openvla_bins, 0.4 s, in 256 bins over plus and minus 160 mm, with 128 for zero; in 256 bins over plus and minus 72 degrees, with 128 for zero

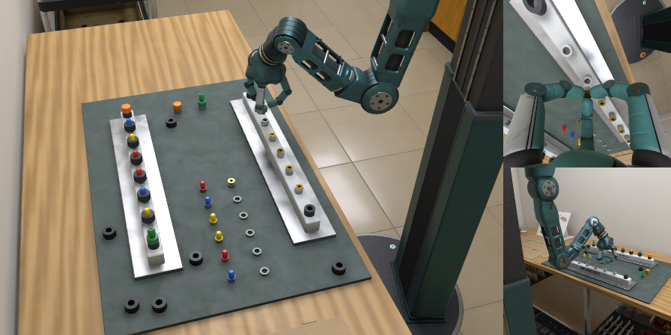R 34 -152 1444, 0 75 66, 70 47 -53, 11, tips 0 -14 136, 12 7 136, -12 7 137. Base. Camera 1804, 0 -75 -66

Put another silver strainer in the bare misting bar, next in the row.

128 146 144 128 128 128 0 128 128 128 128 128 128 128 128 128 128 128 128
